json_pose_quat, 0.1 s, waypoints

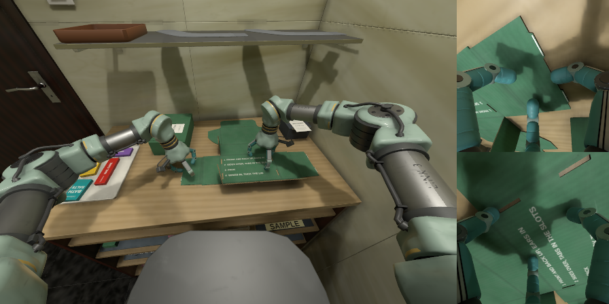R 597 -155 17, -1 1 -100, -57 82 1, 98, tips 0 -57 147, 49 29 147, -49 28 147. L 535 167 8, 3 -27 -96, -8 96 -27, 48, tips 0 33 132, 28 -15 133, -27 -16 133. Base. Head 0 43. Camera 106 1 514, 73 0 -68, 0 -100 0
{"right": {"position": [0.597, -0.155, 0.017], "rotation": [0.002, 0.301, -0.954, -0.005], "gripper": 0.098, "thumb": [0.000, -0.057, 0.147], "index": [0.049, 0.029, 0.147], "middle": [-0.049, 0.028, 0.147]}, "left": {"position": [0.535, 0.167, 0.008], "rotation": [0.008, -0.044, 0.990, -0.136], "gripper": 0.048, "thumb": [0.000, 0.033, 0.132], "index": [0.028, -0.015, 0.133], "middle": [-0.027, -0.016, 0.133]}, "base": [0.000, 0.000, 0.000], "head": [0.001, 0.751]}

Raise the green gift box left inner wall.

{"right": {"position": [0.596, -0.154, 0.005], "rotation": [0.000, 0.299, -0.954, 0.001], "gripper": 0.102, "thumb": [0.000, -0.057, 0.146], "index": [0.047, 0.031, 0.148], "middle": [-0.055, 0.031, 0.148]}, "left": {"position": [0.537, 0.159, 0.007], "rotation": [0.008, -0.043, 0.989, -0.141], "gripper": 0.046, "thumb": [0.000, 0.031, 0.133], "index": [0.027, -0.015, 0.133], "middle": [-0.028, -0.016, 0.132]}, "head": [-0.006, 0.751]}
